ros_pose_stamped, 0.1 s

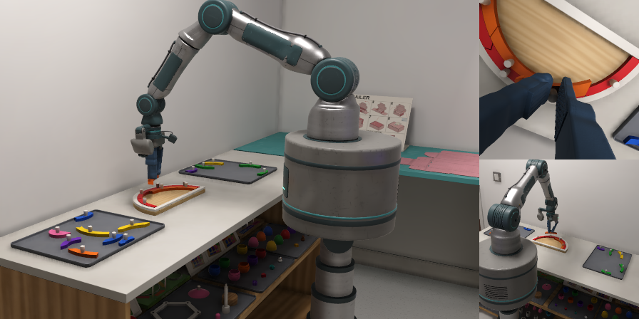R 630 -158 855, -1 0 -100, 15 99 0, 10. Base. Camera 133 1584 1332, 11 -97 -23, -99 -12 2
pose: {position: {x: 0.6297, y: -0.1580, z: 0.8546}, orientation: {x: -0.076, y: -0.997, z: 0.000, w: 0.005}}
gripper: {position: 0.0102}
base: {forward: 0.0000, left: 0.0000, turn_left: 0.000}

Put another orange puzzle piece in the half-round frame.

pose: {position: {x: 0.6426, y: -0.1416, z: 0.8370}, orientation: {x: -0.034, y: -0.999, z: -0.002, w: 0.003}}
gripper: {position: 0.0079}
base: {forward: -0.0001, left: -0.0002, turn_left: 0.000}
